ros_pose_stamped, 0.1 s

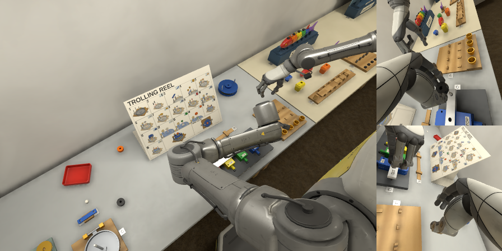R 546 -357 132, 0 0 -100, 50 87 0, 38, tips 14 23 134, 26 78 135, 7 78 136, -11 44 71. L 435 -198 117, 0 1 -100, -50 87 1, 24, tips 15 -29 134, 26 -69 135, 7 -68 136, -11 -47 60. Base. Camera 157 421 952, 47 -35 -81, -60 -80 -1
right_pose: {position: {x: 0.5458, y: -0.3565, z: 0.1323}, orientation: {x: 0.259, y: 0.966, z: 0.001, w: 0.001}}
right_gripper: {position: 0.0383}
right_thumb: {thumb_x: 0.0141, thumb_y: 0.0232, thumb_z: 0.1339}
right_index: {index_x: 0.0259, index_y: 0.0776, index_z: 0.1353}
right_middle: {middle_x: 0.0071, middle_y: 0.0778, middle_z: 0.1355}
right_ring: {ring_x: -0.0106, ring_y: 0.0437, ring_z: 0.0713}
left_pose: {position: {x: 0.4346, y: -0.1976, z: 0.1166}, orientation: {x: 0.257, y: -0.966, z: -0.005, w: 0.001}}
left_gripper: {position: 0.0236}
left_thumb: {thumb_x: 0.0150, thumb_y: -0.0288, thumb_z: 0.1340}
left_index: {index_x: 0.0262, index_y: -0.0686, index_z: 0.1350}
left_middle: {middle_x: 0.0069, middle_y: -0.0684, middle_z: 0.1358}
left_ring: {ring_x: -0.0107, ring_y: -0.0470, ring_z: 0.0601}
base: {forward: 0.0000, left: 0.0000, turn_left: 0.000}

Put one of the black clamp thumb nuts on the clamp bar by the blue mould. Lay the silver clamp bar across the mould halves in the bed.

right_pose: {position: {x: 0.5458, y: -0.3557, z: 0.1327}, orientation: {x: 0.260, y: 0.966, z: 0.000, w: 0.001}}
right_thumb: {thumb_x: 0.0138, thumb_y: 0.0234, thumb_z: 0.1339}
right_ring: {ring_x: -0.0106, ring_y: 0.0437, ring_z: 0.0714}
left_pose: {position: {x: 0.4350, y: -0.1978, z: 0.0989}, orientation: {x: 0.259, y: -0.966, z: 0.001, w: 0.000}}
left_gripper: {position: 0.0083}
left_thumb: {thumb_x: 0.0130, thumb_y: -0.0507, thumb_z: 0.1270}
left_index: {index_x: 0.0240, index_y: -0.0582, index_z: 0.1317}
left_middle: {middle_x: 0.0061, middle_y: -0.0578, middle_z: 0.1317}
left_ring: {ring_x: -0.0106, ring_y: -0.0464, ring_z: 0.0602}
base: {forward: 0.0000, left: -0.0001, turn_left: 0.000}
